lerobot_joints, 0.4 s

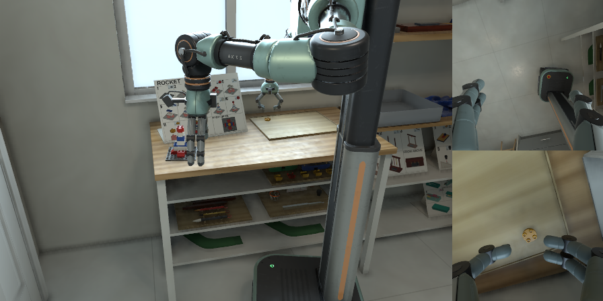R joints -52 73 76 92 -36 -24, 178 -643 73, 0 0 -100, 100 3 0, 43, tips 0 -31 130, 12 29 130, -12 29 131. L joints -8 79 125 77 -90 125, 369 397 335, 0 0 -100, 0 -100 0, 126, tips 0 75 145, 12 -74 147, -12 -74 147. Torso joints 853. Base. Camera 228 1218 717, 8 -90 -43, -100 -9 -1
{"right_j1.pos": -52.3, "right_j2.pos": 73.4, "right_j3.pos": 76.5, "right_j4.pos": 91.5, "right_j5.pos": -35.8, "right_j6.pos": -24.1, "right_grip.pos": 34, "right_thumb_x.pos": 0.0, "right_thumb_y.pos": -31.1, "right_thumb_z.pos": 130.0, "right_index_x.pos": 11.5, "right_index_y.pos": 29.5, "right_index_z.pos": 130.4, "right_middle_x.pos": -11.5, "right_middle_y.pos": 29.4, "right_middle_z.pos": 130.8, "left_j1.pos": -8.0, "left_j2.pos": 79.2, "left_j3.pos": 125.4, "left_j4.pos": 76.7, "left_j5.pos": -89.7, "left_j6.pos": 124.7, "left_grip.pos": 100, "left_thumb_x.pos": 0.0, "left_thumb_y.pos": 75.1, "left_thumb_z.pos": 145.4, "left_index_x.pos": 11.5, "left_index_y.pos": -74.1, "left_index_z.pos": 146.5, "left_middle_x.pos": -11.5, "left_middle_y.pos": -74.1, "left_middle_z.pos": 146.5, "t1.pos": 852.8, "forward.pos": 0.0, "left.pos": 0.0, "turn_left.pos": 0.0}

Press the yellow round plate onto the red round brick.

{"right_j1.pos": -52.2, "right_j2.pos": 73.3, "right_j3.pos": 76.4, "right_j4.pos": 91.5, "right_j5.pos": -35.8, "right_j6.pos": -24.1, "right_grip.pos": 35, "right_thumb_x.pos": 0.0, "right_thumb_y.pos": -31.2, "right_thumb_z.pos": 130.0, "right_index_x.pos": 11.5, "right_index_y.pos": 29.5, "right_index_z.pos": 129.9, "right_middle_x.pos": -11.5, "right_middle_y.pos": 29.7, "right_middle_z.pos": 130.9, "left_j1.pos": -7.9, "left_j2.pos": 79.2, "left_j3.pos": 125.5, "left_j4.pos": 76.7, "left_j5.pos": -89.8, "left_j6.pos": 124.7, "left_grip.pos": 100, "left_thumb_x.pos": 0.0, "left_thumb_y.pos": 75.2, "left_thumb_z.pos": 145.4, "left_index_x.pos": 11.5, "left_index_y.pos": -74.1, "left_index_z.pos": 146.5, "left_middle_x.pos": -11.5, "left_middle_y.pos": -74.1, "left_middle_z.pos": 146.5, "t1.pos": 852.8, "forward.pos": 0.0, "left.pos": 0.3, "turn_left.pos": 0.0}
